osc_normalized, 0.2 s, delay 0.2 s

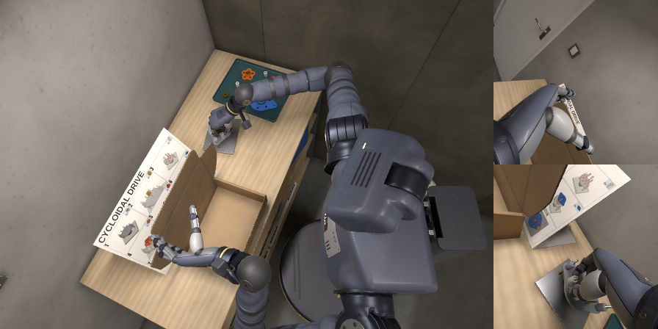R 469 -434 81, 6 2 -100, 97 24 6, 5, tips 14 34 124, 16 62 125, 7 45 62, -10 43 56, -22 42 51. L 491 7 448, 54 -84 -5, -80 -53 27, 96, tips 15 12 123, 21 -106 124, 4 -106 125, -13 -107 122, -28 -104 102. Base. Camera 232 179 1198, 11 -39 -91, -99 -3 -11

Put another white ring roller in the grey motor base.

[0.005, -0.003, 0.009, 0.000, 0.000, 0.000, 0.80, 0.000, -0.013, 0.000, 0.000, 0.000, 0.000, 0.001, -0.006, 0.020, 0.001, -0.008, 0.020, -0.002, -0.006, 0.019, 0.000, 0.000, 0.000, 0.000, 0.000, 0.000, -1.00, 0.000, 0.000, 0.000, 0.000, 0.000, 0.000, 0.000, 0.000, 0.000, 0.000, 0.000, 0.000, 0.000, 0.000, 0.000, 0.000, 0.000, 0.000]
